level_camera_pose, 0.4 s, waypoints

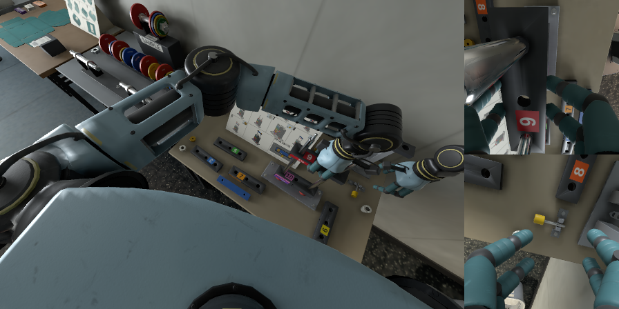R 543 552 153, 0 100 1, 33 -1 94, 58, tips 19 -17 131, 19 57 131, -19 58 131, -19 -17 132. L 265 450 180, 3 100 7, -58 7 -81, 43, tips 19 10 131, 19 -49 131, -19 -49 132, -19 10 131. Base. Camera 713, 0 90 44, 100 0 0
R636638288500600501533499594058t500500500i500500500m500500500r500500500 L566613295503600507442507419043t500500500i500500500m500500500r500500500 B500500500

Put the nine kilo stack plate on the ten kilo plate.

L566640295504600507442508419028t500474485i500551488m500552488r500460469
